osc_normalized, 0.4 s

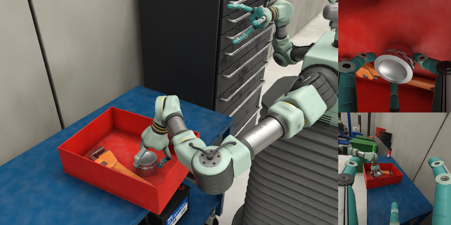R 404 -71 420, 38 92 -7, 88 -38 -27, 142, tips 0 -82 147, 71 41 147, -71 41 147. L 477 445 54, 30 16 -94, -84 -43 -34, 81, tips 0 50 146, 43 -25 147, -40 -24 146. Camera -64 1029 767, 50 -67 -54, -81 -59 -2

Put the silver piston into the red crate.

[0.000, 0.000, 0.000, 0.000, 0.000, 0.000, -1.00, 0.000, 0.000, 0.000, 0.000, 0.000, 0.000, 0.000, 0.000, 0.000, -0.016, -0.006, 0.283, 0.000, 0.000, 0.000, -0.52, 0.000, 0.060, 0.006, 0.055, -0.030, 0.001, -0.066, -0.034, 0.002]
